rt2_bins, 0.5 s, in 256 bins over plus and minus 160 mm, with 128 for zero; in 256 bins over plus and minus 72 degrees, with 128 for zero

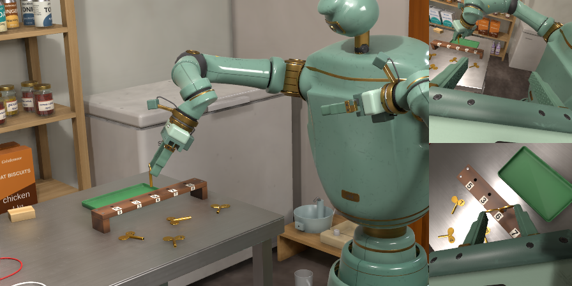R 642 -221 115, 49 -28 -82, -54 -84 -3, 48. L 410 177 284, -1 -97 -25, -100 1 -1, 110. Camera 1624 1138 637, -63 -73 -27, -75 66 -4

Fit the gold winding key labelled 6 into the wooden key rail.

0 129 125 123 127 127 129 174 128 128 128 128 128 128 0
